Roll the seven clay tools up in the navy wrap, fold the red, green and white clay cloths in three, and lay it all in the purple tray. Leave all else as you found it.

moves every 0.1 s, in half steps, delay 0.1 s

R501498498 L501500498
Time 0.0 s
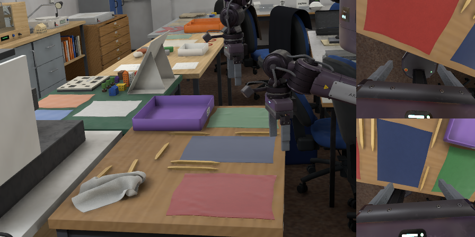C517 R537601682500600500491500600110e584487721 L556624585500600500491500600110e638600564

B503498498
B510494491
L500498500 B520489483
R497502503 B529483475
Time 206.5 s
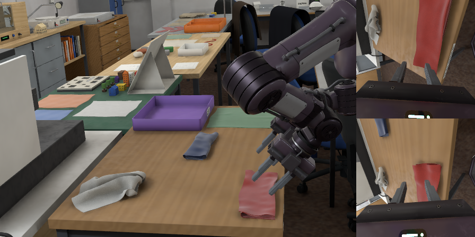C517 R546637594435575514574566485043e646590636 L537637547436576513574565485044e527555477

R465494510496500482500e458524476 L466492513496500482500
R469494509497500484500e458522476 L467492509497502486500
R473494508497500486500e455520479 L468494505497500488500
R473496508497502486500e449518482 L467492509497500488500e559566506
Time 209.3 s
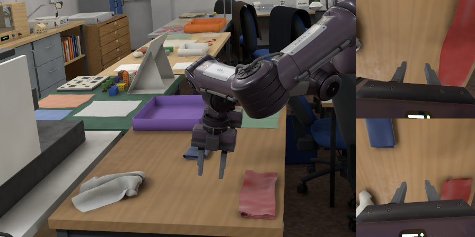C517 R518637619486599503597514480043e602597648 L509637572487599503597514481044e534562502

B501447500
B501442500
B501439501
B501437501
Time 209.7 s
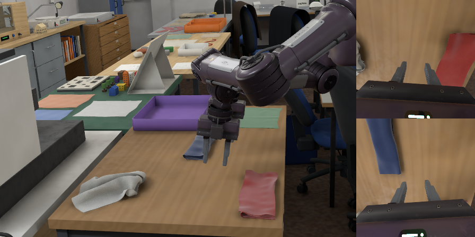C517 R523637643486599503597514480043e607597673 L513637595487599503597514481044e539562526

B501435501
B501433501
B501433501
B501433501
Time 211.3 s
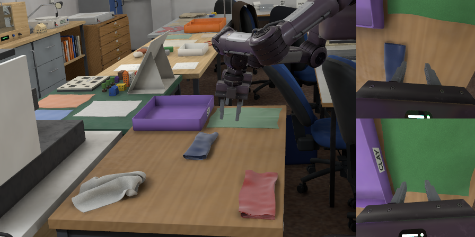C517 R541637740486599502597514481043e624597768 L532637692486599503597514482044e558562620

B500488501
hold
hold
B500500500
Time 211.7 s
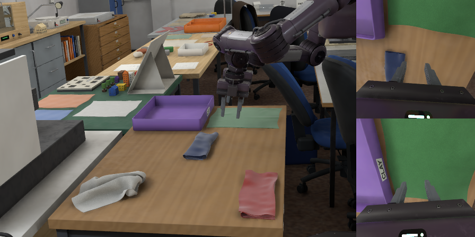C517 R542637744486599502597514481043e625597771 L533637697486599503597514482044e558562623

B500498500
B500496500
B500495500
B500495500
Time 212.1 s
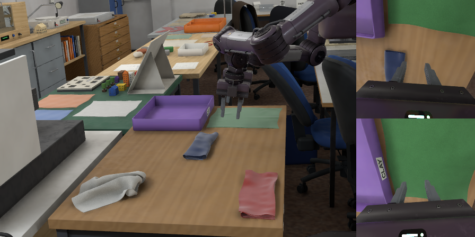C517 R542637743486599503597514481043e625597772 L533637696487599503597514482044e559562624

B501494500
B501494500
R502498500 B500493500
B500492500
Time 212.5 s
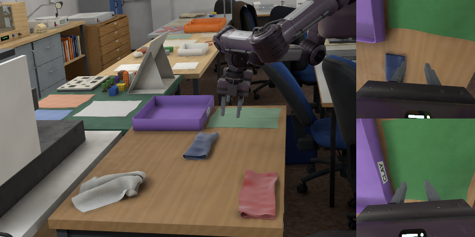C517 R542637746486599503597514481043e625597774 L533637699486599503597514482044e559562626

B500492500
B500491500
B500490500
B500490500
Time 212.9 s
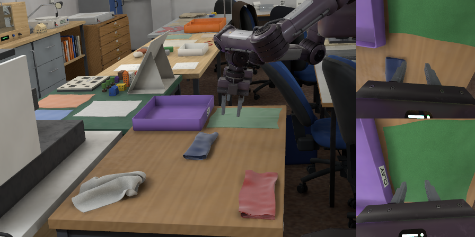C517 R543637751486599503597514481043e626597779 L534637703486599503597514482044e560562631

B500490500
B500490500
B500490500
B500490500
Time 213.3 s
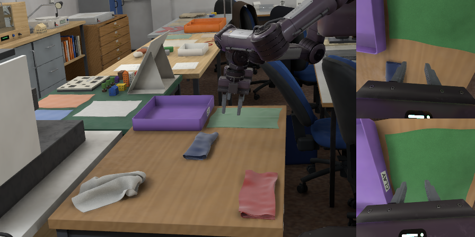C517 R544637755486599503597514481043e627597783 L535637708486599503597514482044e561562636

B500489501
B500489501
B500490500
B500490500
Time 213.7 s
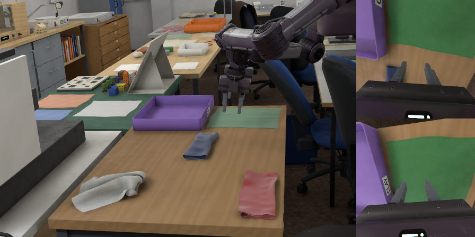C517 R545637759486599503597514482043e628597788 L536637712486599503597514482044e562562640

B501490500
B501491500
B500491500
B500492500
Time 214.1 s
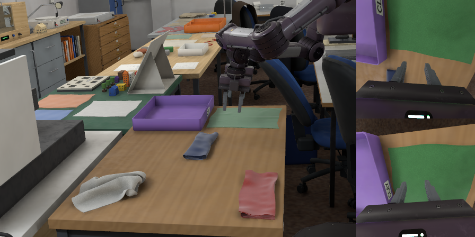C517 R545637764486599503597514482043e628597792 L536637717486599503597514482044e562562644

B500492500
B500493500
B500494500
B500495500
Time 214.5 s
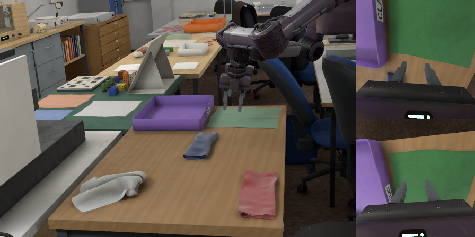C517 R546637767486599502597514482043e629597795 L537637720486599503597514482044e563562647

B500495500
B500496500
B500497500
B500498500
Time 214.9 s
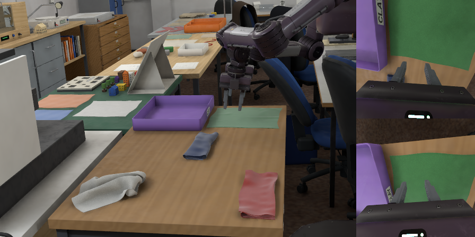C517 R546637769486599502597514482043e629597797 L537637722486599503597514482044e563562649

hold
hold
hold
hold
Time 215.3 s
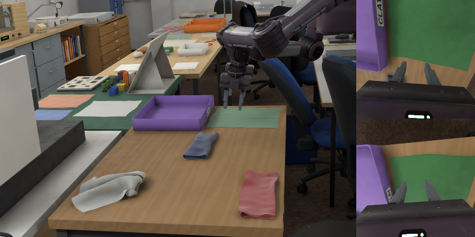C517 R546637769486599503597514482043e629597797 L537637722486599503597514482044e563562649

hold
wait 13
R502500502 L502500502
R502504502500500498500 L503504504500500498500e491490508
R503512506499502494500 L502512510499502494500e485484517
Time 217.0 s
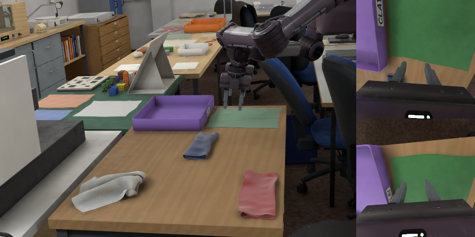C517 R546638769486599503597514481043e629597797 L538638722487599503597514482044e563562649

R502520510498502492500 L500520518498502492500e483486528
R501530514498502490500 L500530522498504490500e481488538
R503536516498504488500 L501534524498504488500e481488547
R505536515498504488500 L501534524498504488500e485490548
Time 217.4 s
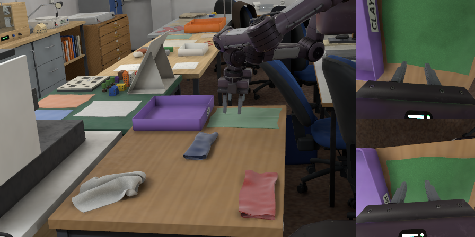C517 R546644772495600501598505479043e629598792 L537644727495600501598505479044e559558657

R504534511498502490500 L500532520498502490500e488490543
R503530506 L500530512e492494532
R503526504500500498500 L501526504500500498500e496498519
R502520502 L504520501
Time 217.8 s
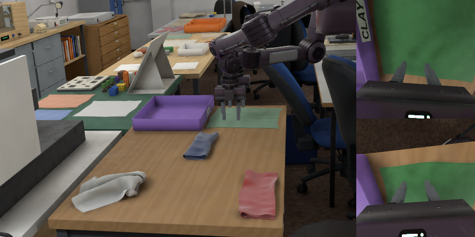C517 R547652774500600500598500478043e629598786 L537652730500600500598500478044e557557664

R502514500 L502514500
R502508500 L502508500
L502504500
hold
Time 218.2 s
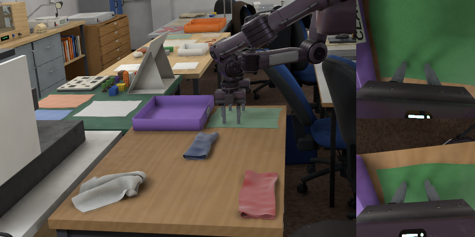C517 R546654774500600500598500478043e629598784 L537654730500600500598500478044e557558664

hold
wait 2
R502502500 L502500500
R502504500 L502502500
R502504500 L502502500
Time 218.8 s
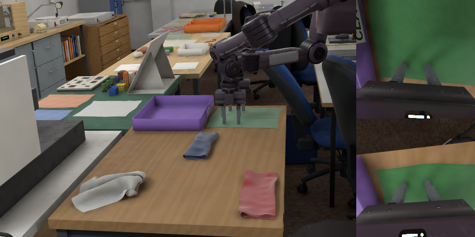C517 R546654774500600500598500478043e629598783 L537654730500600500598500478044e557558664

R502504502 L502502500
hold
R502504502500500500495 L502502500500500500495
R504504501 L504502499
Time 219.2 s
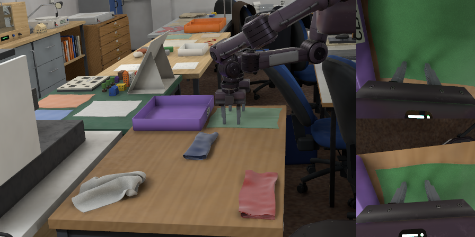C517 R546654774500600500598500478044e629598783 L537654730500600500598500478044e557558665

R506504499500500500490 L506502499500500500490
R508504498 L508502498500500500490
R508504500500500500497 L508502498500500500497
R508504500 L508502498
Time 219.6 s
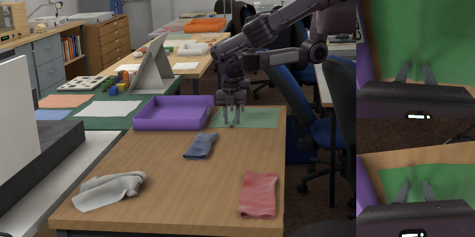C517 R547654774500600500598500478031e630599783 L538654730500600500598500478031e557558664

R508504500500500500497 L507502496500500500496
R510504500 L507502496
R508504500500500500495 L508502498498500500496
R508504498 L508502498
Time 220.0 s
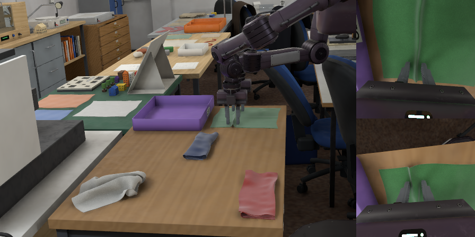C517 R548654773499600500598500478022e631599783 L539654730500600500598500478023e558558664

R508504498502500500497 L506502499500500500496
R510504500 L507502496
R508504500500500500496 L507502496500500500496
R508504498 L507502496
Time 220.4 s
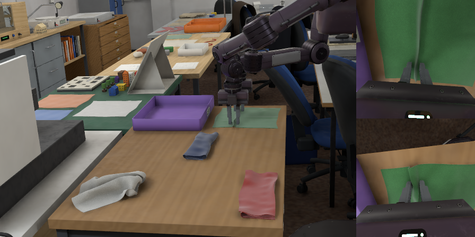C517 R549654773499600500598501478015e631599784 L540654729500600500598500478015e558558663

R508504498500500498496 L506502499500500500496
R510504500 L506502499
R508504500500500500497 L506502497500500500497
R508504500 L507502496
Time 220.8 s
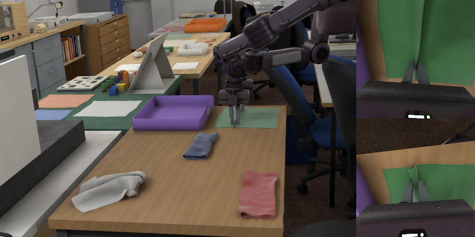C517 R550654773500600500598500478011e632599784 L540654729500600500598500478006e558558663

R508504498500500500495 L508502498500500500497
R510504498 L508502498
L508502498
R508504500 L507502496
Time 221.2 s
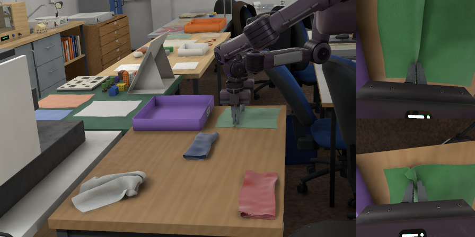C517 R551654773499600500598501478008e633599785 L541654729500600500598501478002e558559662

R510504500
L506502497
hold
hold
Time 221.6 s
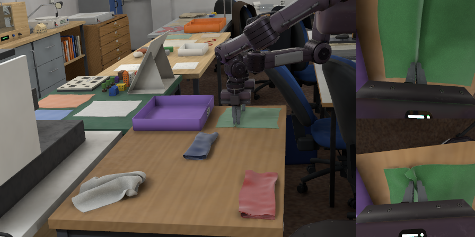C517 R551654773499600500598501478008e633599785 L542654729500600501598501478002e558559662

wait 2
R504502501 L504500499
R506498501 L504496499
R508488500500500502500 L506486499501500504500
R508476498501500506500 L508472498501500506500
R510466498504500509500 L511464496502500508500
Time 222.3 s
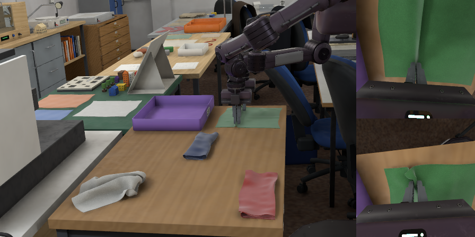C517 R552653773498600500597502478008e635599788 L543653729498600501598502478002e558558660

R514460497502500512500 L516460497502500512500
R520462496502500512500 L520460496501500514500
R526464495503500514500 L524464495503500514500e493476485
R529468494503500514500 L527468493503500514500e491470483
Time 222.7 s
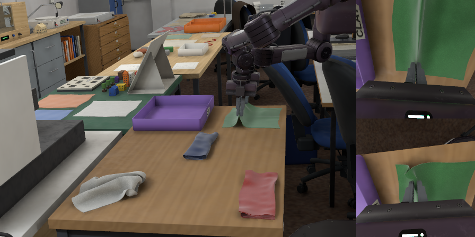C517 R555646772491600502597510478008e637599795 L545645728490600502597510478002e558556656

R533472491503500516500 L533472491503500516500e495478487
R535476491503500518500e539492533 L535476489503500518500
R535478491504500520500e541492533 L535478489504500520500
R535486491505500524500e543492524 L535486489505500524500
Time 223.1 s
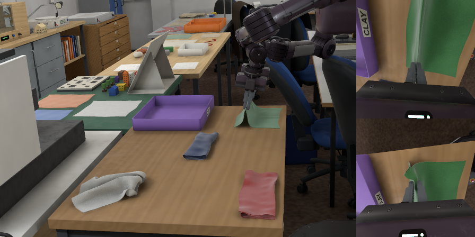C517 R562638770476597504595524478004e646597805 L553638726477597505595524479002e557551652

R500496500500500500500 L497504505499500496500
hold
hold
hold
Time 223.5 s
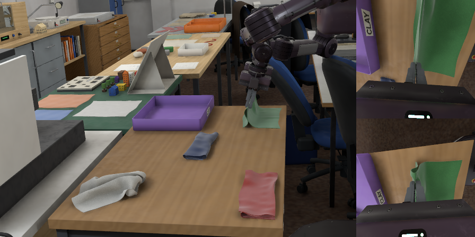C517 R562638770477597505595524478003e645597805 L553638726476597505595524479002e557552652

hold
R504498499
hold
hold
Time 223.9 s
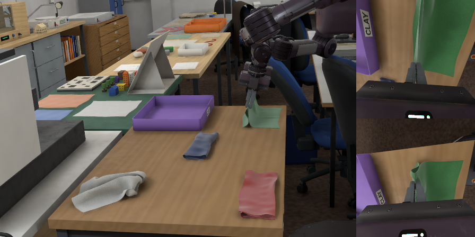C517 R562638770477597505595524479003e645597806 L553638726476597505595524479002e557551652

hold
hold
hold
R502498502
R503498504 L503498504 B500502500
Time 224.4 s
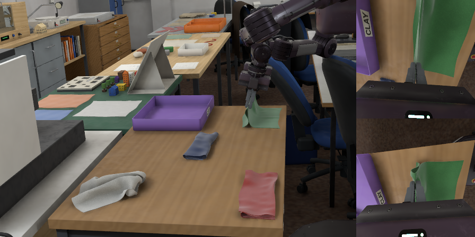C517 R562638770477597504595524479003e645597805 L553638726476597505595524479002e557551652

R504498507 L504498507 B500504500
R504498509 L504500509 B500506500
R506500511 L504500511 B500508500
R507500515 L505498515 B500510499
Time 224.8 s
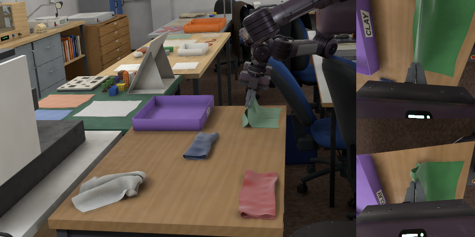C517 R562638770477597504595524479003e647597803 L553638726477597505595524479002e556552652

R510498518 L508498519 B500511499
R509496523500500502500 L511496522 B500512499
R507498527 L507498525 B500513500
R500500500 L500500500 B500500500
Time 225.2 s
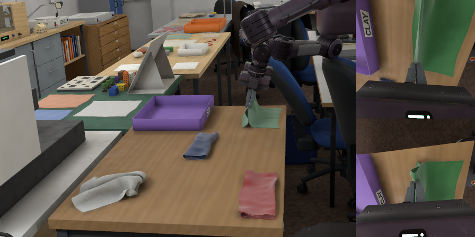C517 R562638769476597504595524478003e649598797 L553638727476597506595524479002e555553654

L501498494
R502498502
hold
hold
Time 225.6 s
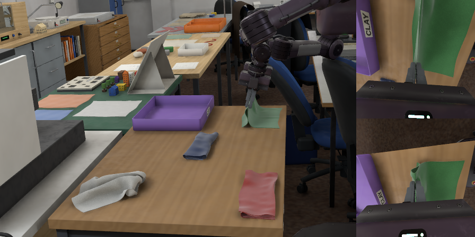C517 R562638770476597504595524478003e649598798 L553638727476597505595524479002e555553653

hold
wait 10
R502492500e497496496 L502494500
R502480500e497482496 L502480500e500482500
R502470500e497472496 L502468500e500470500
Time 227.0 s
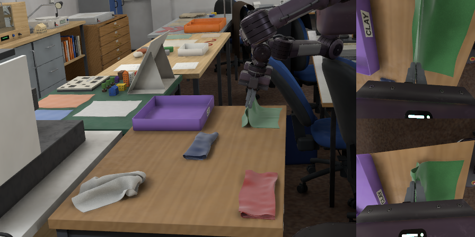C517 R562637770476597504595524478003e649596798 L553637726476597505595524479002e555551653

R502468500e499470494 L502468500e500468500
R502478500e499480494 L502480498e500480500
hold
L502500500
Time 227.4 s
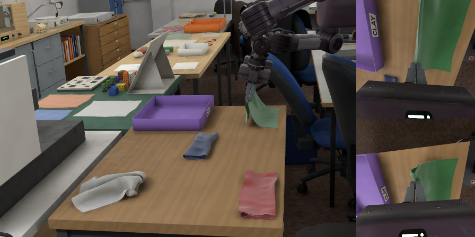C517 R562632770476597504595524478003e649591797 L553632726476597505595524479002e555547653

R502500500
L502498500
hold
hold
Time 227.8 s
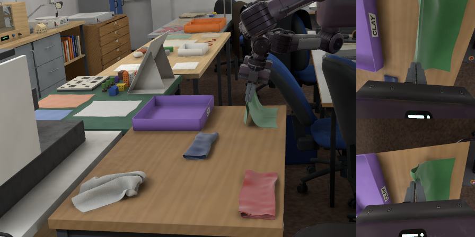C517 R562632770476597504595524478003e649591797 L553632727477597505595524479002e555547653

hold
hold
L502500500
R502500500e504496481 Le502494500
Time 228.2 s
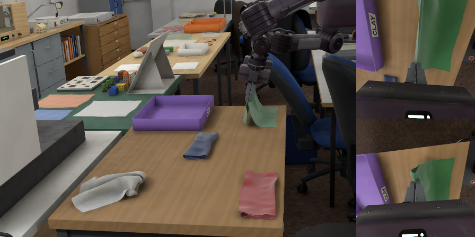C517 R562632770476597504595524478003e649591797 L553632726476597505595524479002e555547653

Re513490461 Le502488500
Re520484447 Le504484501
Re522478436 Le506482501
Re524470426 Le506480501
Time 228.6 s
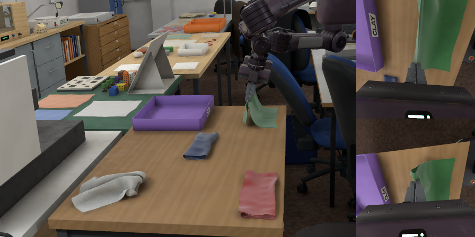C517 R562632770476597504595524478003e654588787 L553632727476597505595524479002e556544653

Re524464424 Le506478501
Re520460429 Le506476501
Re514458438 Le506476501
R502498500e510460449 Le506478501
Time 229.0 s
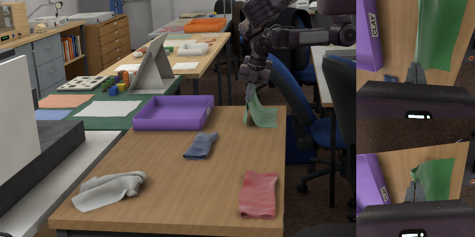C517 R562632770476597504595524478003e658581775 L553632726476597505595524479002e557540653

Re507466462 Le504482501
Re501476475 L502498500e502486502
L502496500e500490502
hold
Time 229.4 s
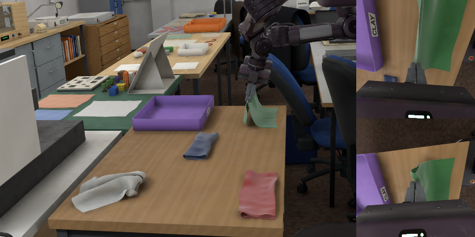C517 R562632770476597504595524478003e660573765 L553632726476597505595524479002e558535654

hold
hold
hold
hold
Re499500516
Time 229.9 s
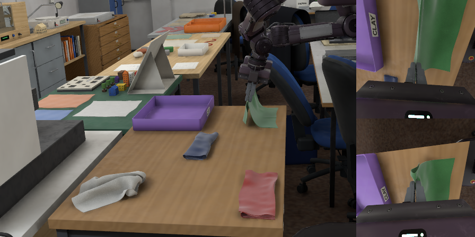C517 R562632770476597504595524478003e660573766 L553632726476597505595524479002e558535654

Re504502528
hold
R504498501500500502500 L504502499500500502500
R506502499501500506500e513496491 L508504498501500506500
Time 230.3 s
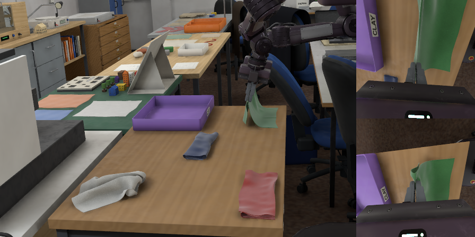C517 R562632770476597505594525478003e662573769 L553632726476597506595525479002e558535653

R511506496502500510500e528490478 L511508496502500510500
R517510495503500516500 L517510495503500516500
R521512494504500522500 L523512493504500522500
R526512495505500527500e568470482 L529514492505500526500
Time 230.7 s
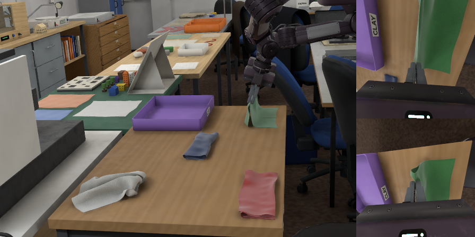C517 R564634769467594506592533479003e668571764 L555634726467594507592533479002e559537653

R529510494506500529500e571468506 L531512492506500529500
R529510494506500531500 L531510494506500531500
R529512494507500533500 L529512494507500533500
R529516492507500533500 L529514492507500533500
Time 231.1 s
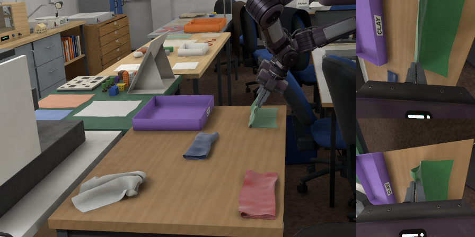C517 R571637767444582511580557481003e686561762 L563638724445582512580557482002e559538658

R527518493507500533500 L527516491506500531500
R525518493507500533500 L527518491506500531500
R526518495506500531500 L525520493506500531500
R526520495506500529500 L525522493506500529500
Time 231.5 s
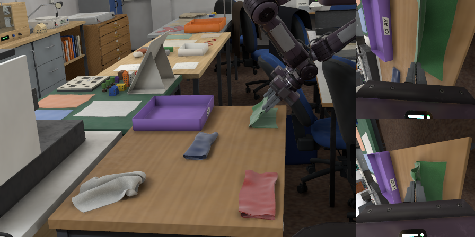C517 R577641766426566514564575484003e693557765 L568642722426566516564575485002e561541674

R524522495505500527500 L523522493505500526500
R520520496504500522500 L521520494504500520500
R516520497503500514500 L518520496503498514500e548548525
R514520497502500508500 L516520497502498510500e544540518
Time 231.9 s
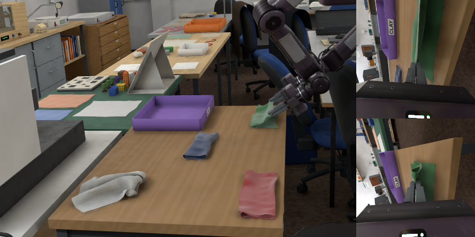C517 R581646765417553516551585487003e693557766 L573646721417553518551585488002e570551684

R512518498503500505500 L513518495501500506500e536530515
R510512498503500504500 L509512496501500504500e527520511
R506506499500500502500 L505506497e515512503
hold
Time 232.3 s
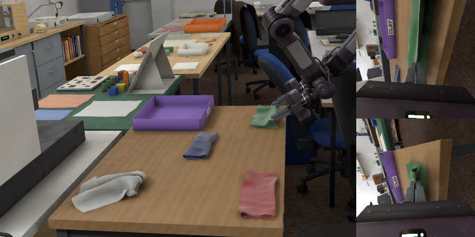C517 R583649765415550517549587488003e692558765 L574649721415550518549587488002e576556686

L502502500
hold
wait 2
L502498498
hold
